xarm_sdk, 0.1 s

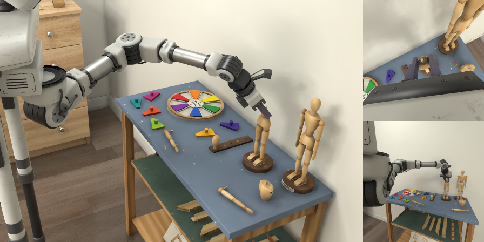R 936 -4 218, 64 2 -77, 3 -100 0, 26. Base. Camera 360 -1217 993, 20 82 -53, 98 -21 4
arm.set_servo_cartesian([936.1, -3.9, 217.5, -180.0, -39.7, 1.7])
arm.set_gripper_position(204)
base.move(0.0, 0.0, 0.0)

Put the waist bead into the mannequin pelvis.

arm.set_servo_cartesian([936.3, -3.8, 215.6, -179.6, -39.3, 1.5])
arm.set_gripper_position(289)
